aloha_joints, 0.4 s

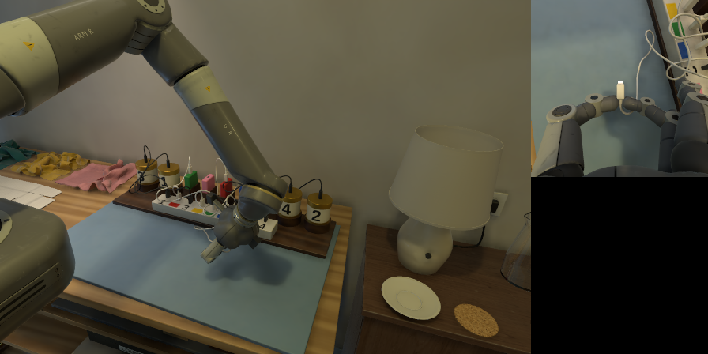R joints -5 68 -38 110 -65 -78 118, 532 -85 65, 20 50 -85, 96 -25 8, 6, tips 0 -14 158, 30 100 174, 0 15 160, -30 103 172. Torso joints 976. Base. Camera -74 -423 627, 84 30 -45, 35 -93 4
[-0.093, 1.193, -0.662, 1.912, -1.128, -1.363, 2.065, 0.04, 0.000, -0.014, 0.158, 0.030, 0.100, 0.174, 0.000, 0.015, 0.160, -0.030, 0.103, 0.172, 0.976, 0.000, 0.000, 0.000]

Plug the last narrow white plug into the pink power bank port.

[-0.093, 1.184, -0.664, 1.915, -1.136, -1.366, 2.071, 0.00, 0.000, -0.009, 0.155, 0.030, 0.095, 0.176, 0.000, 0.009, 0.157, -0.030, 0.095, 0.176, 0.976, 0.000, 0.000, 0.000]
